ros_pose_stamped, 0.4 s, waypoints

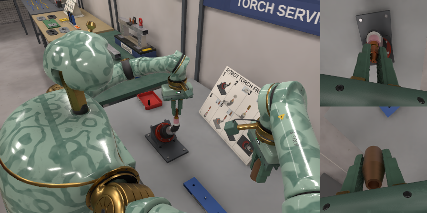R 394 -311 1160, 0 1 -100, 50 87 1, 29. L 441 94 1072, 0 0 -100, -92 38 0, 12. Base. Camera 5 -498 1626, 42 69 -58, 84 -54 -3
right_pose: {position: {x: 0.3938, y: -0.3113, z: 1.1598}, orientation: {x: 0.257, y: 0.966, z: 0.003, w: 0.001}}
right_gripper: {position: 0.0285}
left_pose: {position: {x: 0.4405, y: 0.0939, z: 1.0722}, orientation: {x: 0.557, y: -0.831, z: -0.001, w: 0.000}}
left_gripper: {position: 0.0117}
base: {forward: 0.0000, left: 0.0000, turn_left: 0.000}

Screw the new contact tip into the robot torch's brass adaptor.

right_pose: {position: {x: 0.3939, y: -0.3116, z: 1.1600}, orientation: {x: 0.257, y: 0.966, z: 0.003, w: 0.001}}
right_gripper: {position: 0.0186}
left_pose: {position: {x: 0.4407, y: 0.0929, z: 1.0728}, orientation: {x: 0.557, y: -0.830, z: -0.001, w: 0.001}}
left_gripper: {position: 0.0257}
